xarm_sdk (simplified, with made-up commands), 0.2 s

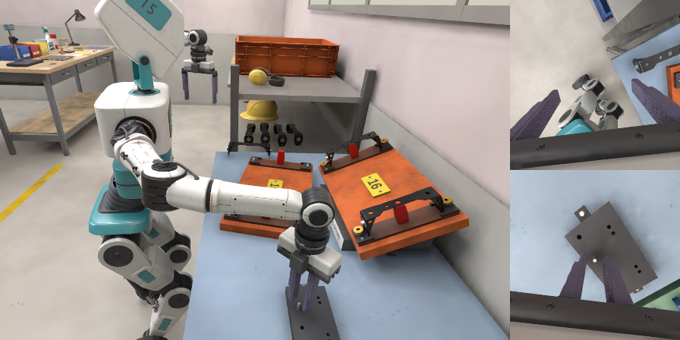R 430 -637 904, -1 0 -100, 57 -82 -1, 27. L 270 330 1109, 0 0 -100, 87 -50 0, 128. Base. Camera 202 -1081 1497, 21 86 -47, 98 -21 4
right.set_servo_cartesian([430.1, -636.7, 904.2, -179.7, 0.3, 35.0])
right.set_gripper_position(182)
left.set_servo_cartesian([269.9, 330.4, 1109.3, -180.0, -0.1, 59.9])
left.set_gripper_position(850)
base.move(0.0, 0.0, 0.0)

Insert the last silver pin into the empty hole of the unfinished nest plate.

right.set_servo_cartesian([430.0, -636.7, 897.2, -179.8, 0.2, 35.0])
left.set_servo_cartesian([269.7, 330.6, 1109.2, -180.0, -0.1, 59.9])
